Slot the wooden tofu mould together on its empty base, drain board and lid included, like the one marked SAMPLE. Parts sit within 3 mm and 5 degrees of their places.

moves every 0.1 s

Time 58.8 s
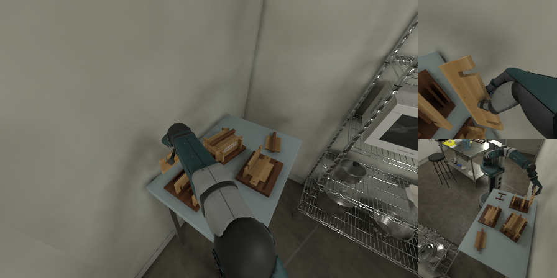C541 R463631383525590536418500557007t515535625i521556626m504556626e513577270 E565541

B539500511
B546501512
B553501513
Rt500517494i499490496m500492495 B559501513
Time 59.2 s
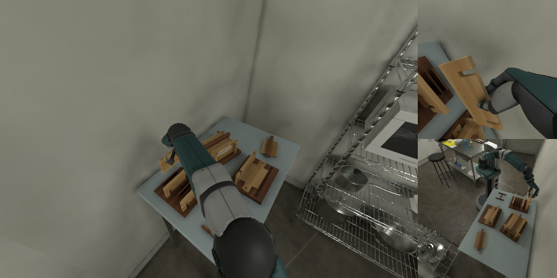C541 R463631383525590536418500557007t515535625i521556626m504556626e512576269 E565541

B563501513
B566501515
B569501515
B570501516
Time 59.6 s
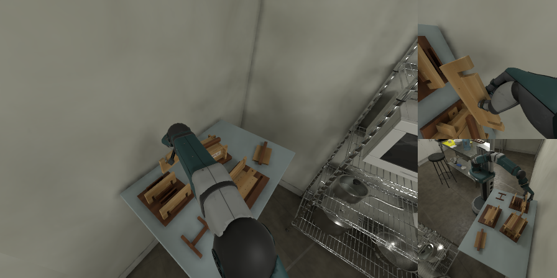C541 R463631382525590536418500557007t515535625i521556625m504556625e514577270 E565541

B570501516
B568501515
B565501514
B561501514
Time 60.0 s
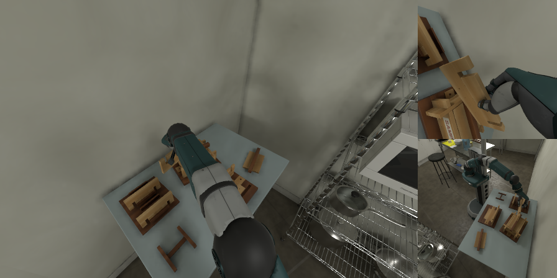C541 R463631382524590536418500557007t515535625i521556625m504556625e511577269 E565541

B556501513
B550501511
B544500508
B536500507
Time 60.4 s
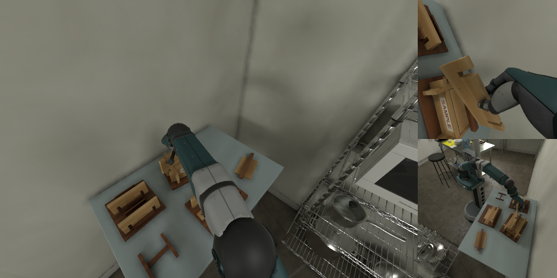C541 R463631382524590536418500557007t515535625i521556625m504556625e514577270 E565541

B527500507
B518500505
B510500502
hold
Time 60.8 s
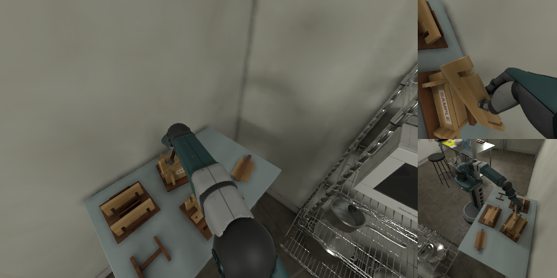C541 R463631382524590536418500557007t515535625i521556625m504556625e513577270 E565541

hold
R500499498
R507499493
R514499486500501500500
